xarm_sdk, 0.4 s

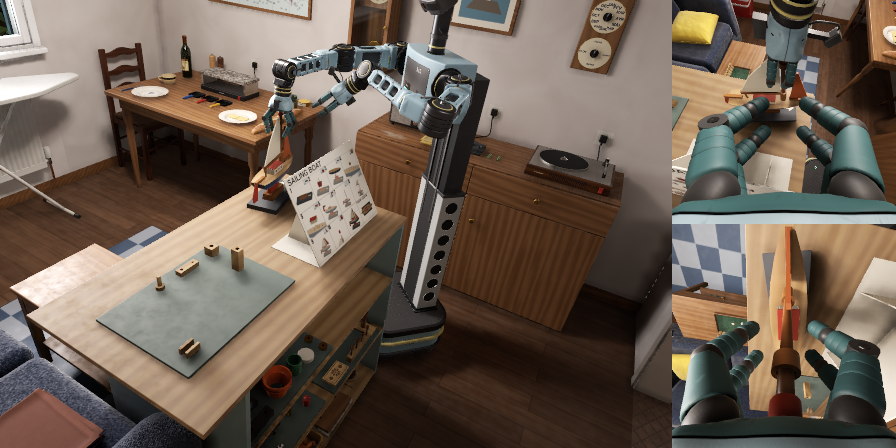R 625 -19 263, 10 8 -99, -80 59 -3, 49, tips 19 -33 131, 19 33 131, -19 33 131, -19 -33 131. L 493 65 382, 59 -46 -66, -58 -81 5, 30, tips 19 23 131, 19 -23 131, -19 -23 131, -19 23 131. Base. Camera 941 1607 924, -28 -79 -54, -96 28 8
right.set_servo_cartesian([624.7, -19.1, 263.1, -178.1, 7.0, -126.3])
right.set_gripper_position(376)
right.move_thumb(18.8, -32.9, 131.0)
right.move_index(18.6, 32.7, 130.9)
right.move_middle(-18.6, 32.6, 131.3)
right.move_ring(-18.6, -32.6, 130.9)
left.set_servo_cartesian([492.6, 65.5, 381.7, 175.7, -48.2, -32.6])
left.set_gripper_position(228)
left.move_thumb(18.9, 23.1, 131.0)
left.move_index(18.6, -23.1, 131.0)
left.move_middle(-18.6, -23.1, 131.2)
left.move_ring(-18.6, 22.8, 130.9)
base.move(0.0, 0.0, 0.0)

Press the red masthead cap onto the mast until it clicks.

right.set_servo_cartesian([625.3, -18.1, 246.3, -178.2, 7.0, -126.3])
right.set_gripper_position(379)
right.move_thumb(18.8, -33.1, 131.0)
right.move_index(18.6, 32.9, 130.9)
right.move_middle(-18.6, 32.9, 131.3)
right.move_ring(-18.6, -32.9, 131.0)
left.set_servo_cartesian([492.2, 65.0, 382.0, 175.7, -48.2, -32.6])
left.set_gripper_position(229)
left.move_thumb(19.0, 22.9, 131.0)
left.move_index(18.6, -24.0, 131.3)
left.move_middle(-18.6, -22.4, 131.4)
left.move_ring(-18.6, 22.2, 131.2)
base.move(0.0, -0.1, 0.0)
